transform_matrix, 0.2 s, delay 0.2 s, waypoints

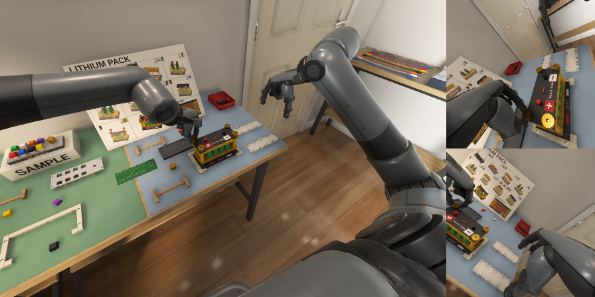R 515 -382 178, 1 1 -100, 99 16 1, 53, tips 17 -1 124, 28 93 126, 6 44 75, -13 40 67. L 565 -108 100, 1 0 -100, -81 59 -1, 3, tips 16 -34 123, 25 -61 124, 6 -45 64, -14 -42 56. Base. Camera 124 -31 504, 63 -27 -73, -39 -92 0
right matrix: -0.157 0.988 0.008 0.515 0.988 0.157 0.008 -0.382 0.007 0.009 -1.000 0.178; gripper: 0.053; thumb: 0.017 -0.001 0.124; index: 0.028 0.093 0.126; middle: 0.006 0.044 0.075; ring: -0.013 0.040 0.067
left matrix: -0.590 -0.807 0.014 0.565 -0.807 0.590 -0.002 -0.108 -0.007 -0.012 -1.000 0.100; gripper: 0.003; thumb: 0.016 -0.034 0.123; index: 0.025 -0.061 0.124; middle: 0.006 -0.045 0.064; ring: -0.014 -0.042 0.056
base: 0.000 0.000 0.000

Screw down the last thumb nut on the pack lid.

right matrix: -0.157 0.988 0.008 0.515 0.988 0.157 0.009 -0.383 0.007 0.009 -1.000 0.178; index: 0.028 0.092 0.125; ring: -0.013 0.040 0.066
left matrix: -0.579 -0.815 -0.001 0.564 -0.815 0.579 -0.002 -0.110 0.002 -0.001 -1.000 0.099; gripper: 0.002; thumb: 0.015 -0.033 0.123; index: 0.025 -0.062 0.124; middle: 0.006 -0.044 0.065; ring: -0.013 -0.042 0.057
base: 0.000 0.000 0.001
